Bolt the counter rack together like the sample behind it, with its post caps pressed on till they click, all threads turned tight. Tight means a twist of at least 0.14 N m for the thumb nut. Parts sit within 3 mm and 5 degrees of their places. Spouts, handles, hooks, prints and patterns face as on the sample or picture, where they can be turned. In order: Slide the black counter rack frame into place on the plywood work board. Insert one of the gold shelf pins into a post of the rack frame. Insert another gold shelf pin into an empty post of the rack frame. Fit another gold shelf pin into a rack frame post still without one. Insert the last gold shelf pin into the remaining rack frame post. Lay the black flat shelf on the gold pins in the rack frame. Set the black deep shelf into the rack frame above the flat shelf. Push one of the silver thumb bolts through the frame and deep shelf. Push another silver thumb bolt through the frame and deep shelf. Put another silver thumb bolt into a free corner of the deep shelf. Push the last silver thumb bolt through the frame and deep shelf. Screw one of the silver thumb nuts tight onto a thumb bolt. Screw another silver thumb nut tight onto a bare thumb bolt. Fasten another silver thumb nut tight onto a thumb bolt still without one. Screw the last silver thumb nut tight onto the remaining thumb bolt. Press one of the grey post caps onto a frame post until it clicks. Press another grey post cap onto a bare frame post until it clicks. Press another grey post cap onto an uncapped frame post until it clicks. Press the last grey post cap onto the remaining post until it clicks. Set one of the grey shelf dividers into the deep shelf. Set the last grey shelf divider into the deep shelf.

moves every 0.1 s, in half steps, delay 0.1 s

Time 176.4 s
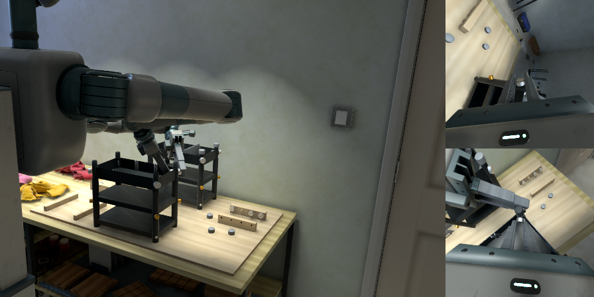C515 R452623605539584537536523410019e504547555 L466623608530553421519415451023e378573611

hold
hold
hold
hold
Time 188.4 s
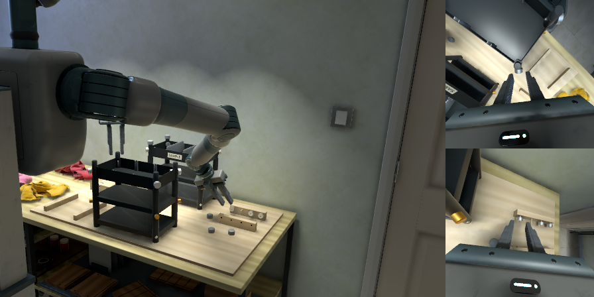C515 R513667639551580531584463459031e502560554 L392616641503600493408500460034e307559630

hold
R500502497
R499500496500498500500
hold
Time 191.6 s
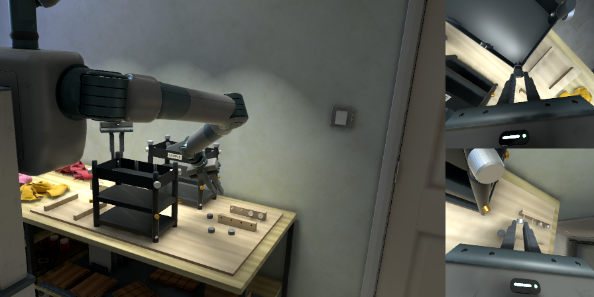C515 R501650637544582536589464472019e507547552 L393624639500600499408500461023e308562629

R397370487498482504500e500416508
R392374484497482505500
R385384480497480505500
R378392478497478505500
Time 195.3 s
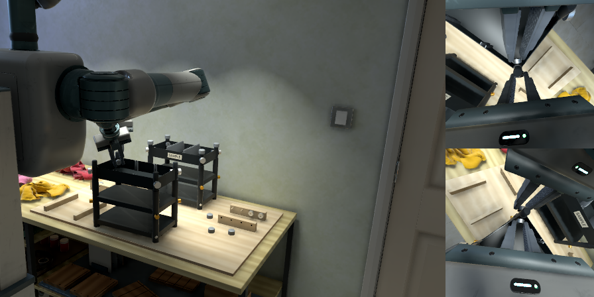C515 R399623627500583555589475538019e475533575 L393624640500600500408500460023e309563629

L502498496500502500510
L502498496500502500506
hold
L502498496500500500500
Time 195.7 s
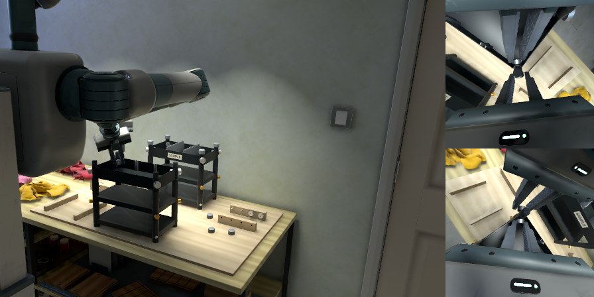C515 R399623627500583555589475538019e475533575 L393624639500600500408500460029e309563629

hold
L504494499
L508490500
L508490500
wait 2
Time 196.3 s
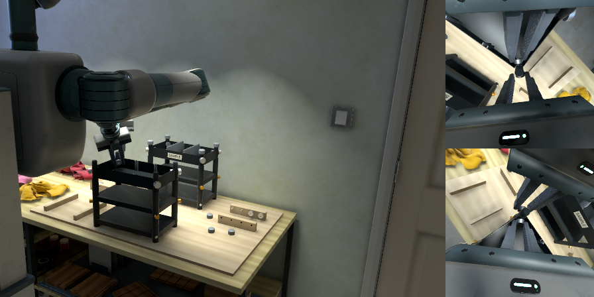C515 R399623627500583555589475538019e475533575 L394623640500600499408500460029e310562629

L503528497501500501500
L501562499500500503500
L500588497
L499590496500500503500
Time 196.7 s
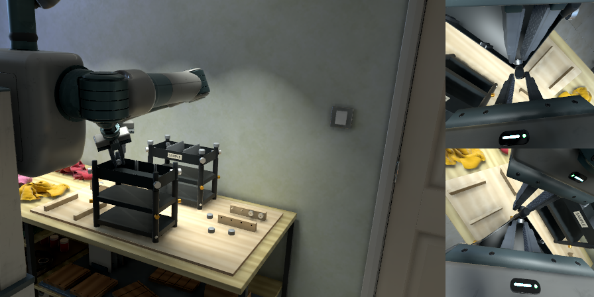C515 R399623627500583555589474538019e475533575 L393627640499600499408499460029e310564629

L490564492500500503500
R499498496 L484526491498500504500e495508494
L484474491e496482504
L490436492498500504500e502464511
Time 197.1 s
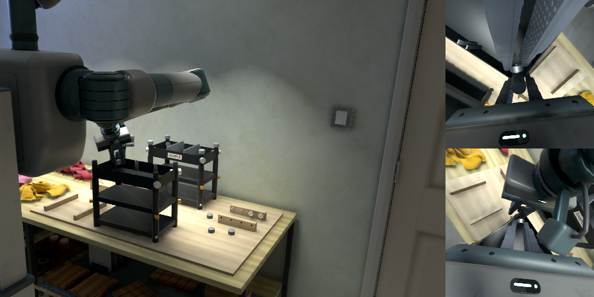C515 R399623627500583555589475538019e475533575 L392639639497600498408496461029e310570627

L499412496
L503408500498500504500
L510434502
L517472504498500504500
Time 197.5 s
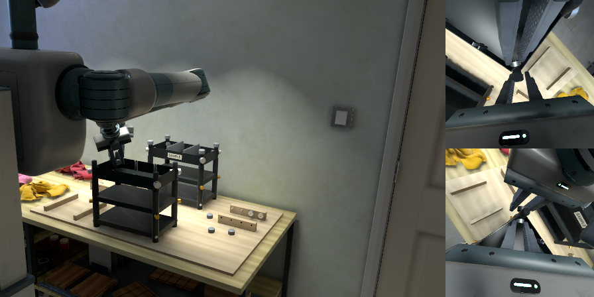C515 R399623627500583555589475539019e475533575 L392627639495600498408494461029e311563629

L514522501
L506562497498500504500
L497584494
L495588494500500503500
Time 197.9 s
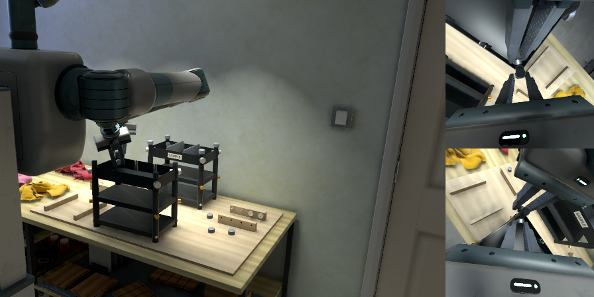C515 R399623627500583555589474538019e475533575 L393630639492600496408491461029e314565629

L488562492500500503500
L482524489500500503500
L488474492500500503500
L496434496498500504500
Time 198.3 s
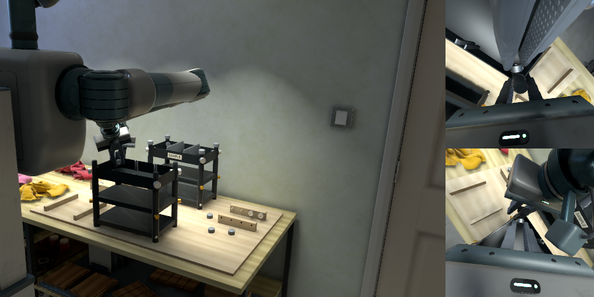C515 R399623627500583556589475538019e475533575 L391639639490599495409489461029e314569628

L504410499498500504500
L508408500498500504500
L515434502
L518472502498500504500
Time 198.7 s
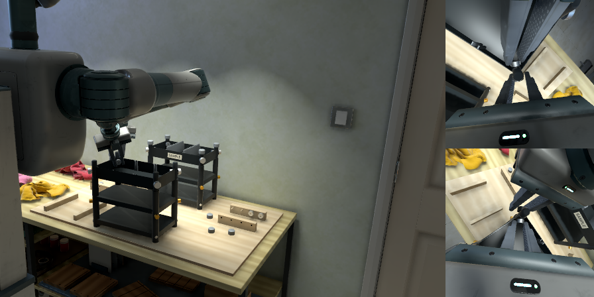C515 R399623627499583556589475539019e475533575 L391627639488599495409487461029e315563630

L511522501498500504500
L500560497498500504500
L492584494500500503500
L488588492500500503500
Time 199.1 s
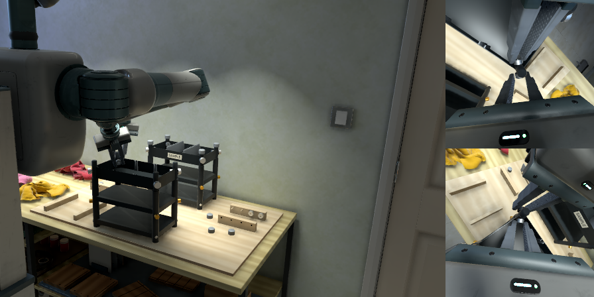C515 R399623627500583555589475538019e475533575 L392627639486599493409484461029e318563630

L484562491500500503500
L481524488500500503500e492506497
L489474491500500503500
L502434496498500504500
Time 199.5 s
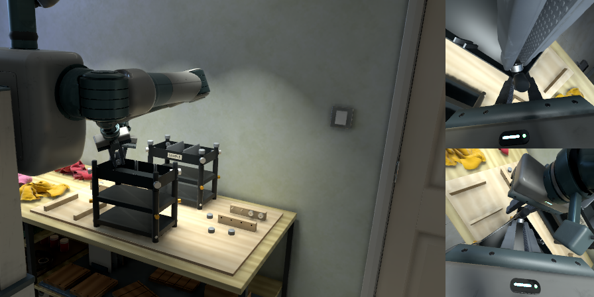C515 R399623627500583556589475538019e475533575 L390639638484598492409482461029e317568628

L511412501498500504500e523438520
L515408502498500504500e527428521
L518436505e529438517
L520472504498500504500e532464509
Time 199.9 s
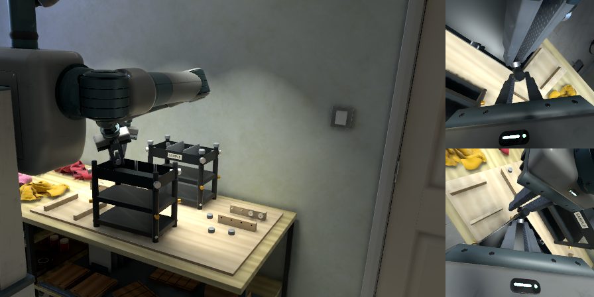C515 R399623627500583556589475539019e475533575 L391625639481598492410480462029e320556632

L510524499498500504500e527488503
L496560496e514514498
L486584491500500503500e502532493
L482588489500500503500
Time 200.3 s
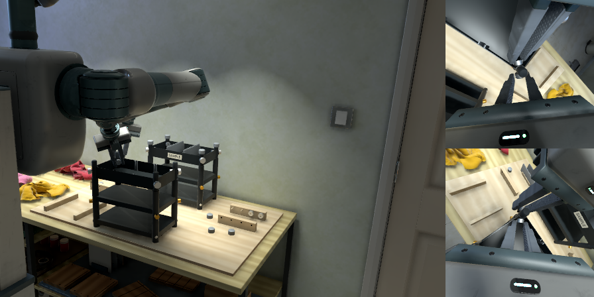C515 R399623627500583555589474538019e475533575 L392627639479597490411477462029e322555632

L479560489500500503500
L479522489500500503500
L490474492500500503500
L504436499498500504500
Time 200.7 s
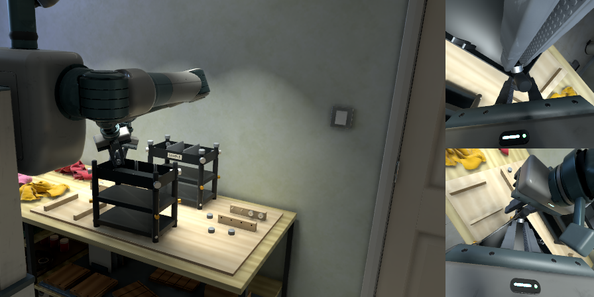C515 R399623627500583556589475539019e475533575 L389639637477597490411475462029e321560631

L517412504498500504500
L522410504498500504500e532442512
L524436506e535450509
L522474504500500503500e537466505
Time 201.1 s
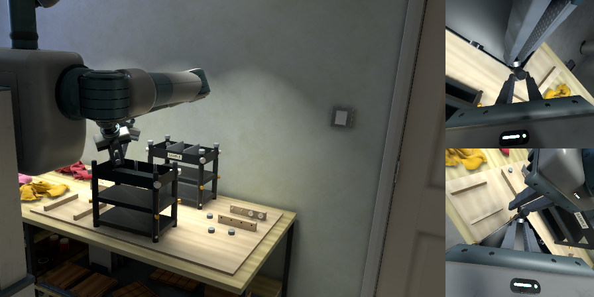C515 R398623627499583556589475539019e475533575 L390627638475596489412473462029e323554632

L508524500498500504500e526500499
L492562494498500504500
L481584490
L477588486500500503500
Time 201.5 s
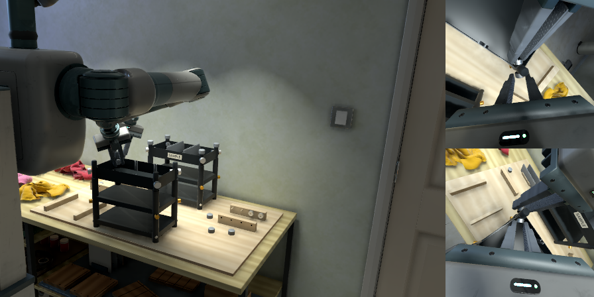C515 R399623627500583556589475538019e475533575 L391627639473595488412470462030e327551633

L475562487500500503500
L477526486498500504500
L492474494
L510436499500500503500
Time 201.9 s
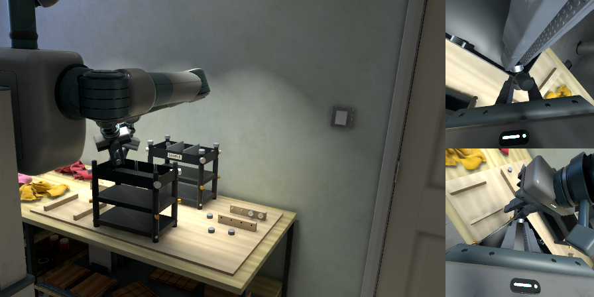C515 R399623627500583556589475539019e475533575 L387638637471595487413468463029e325557632

L524412506500500503500
L527410506498500504500e538440509
L522442504e532448506
L515476502e527466503
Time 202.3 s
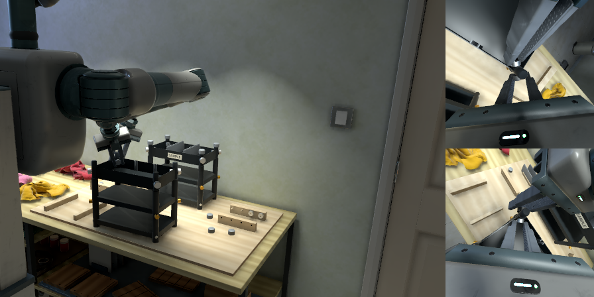C515 R398623627499583555589475539019e475533575 L390626638469594486414466463029e328550633

L508498500e517486501
hold
hold
hold
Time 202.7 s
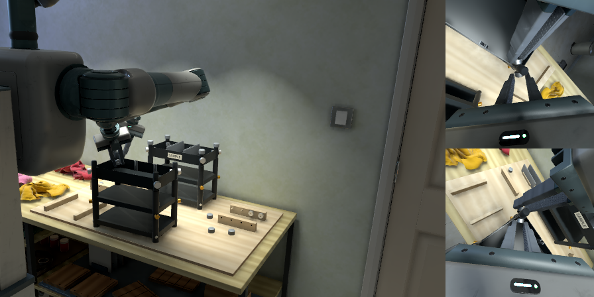C515 R398623627499583555589475539019e475533575 L392624639468594486414465463029e331545633

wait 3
L502498496
hold
hold
L502500496510498478471
L502500496519498456500
L503502497529498428500
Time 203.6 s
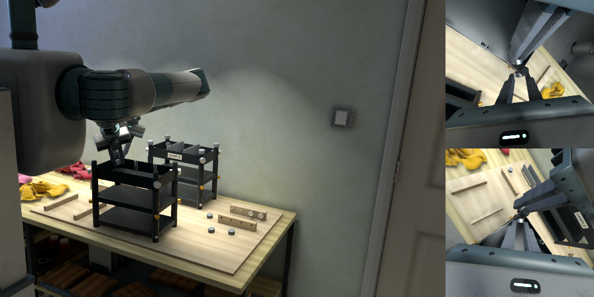C515 R399623627499583555589475539019e475533575 L392624639471595487413468462027e329545634

L506502497536498411500
L507498499541500402500
L507494499541500399500
L506488497538500407500
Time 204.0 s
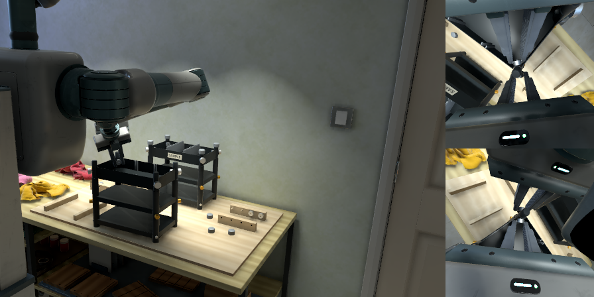C515 R399623627500583556588474539019e475533575 L393625639518598509411520460023e296550629

L506486497534500415500
L503484497531502427500
L502484496526502439500
L500488494521502452500e438544440
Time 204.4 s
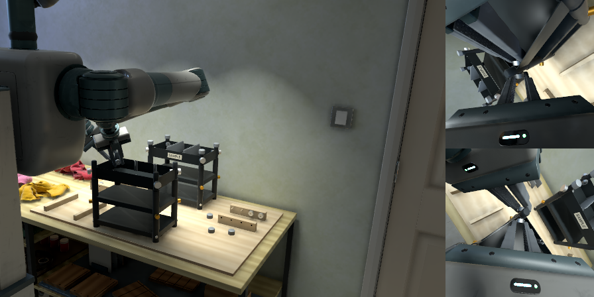C515 R398623627500583556588474540019e475533575 L395624640564571529435570470023e268562614

L500490494519502459500
L500490494516500461500
L499490493516500461500
L499490493516502461500
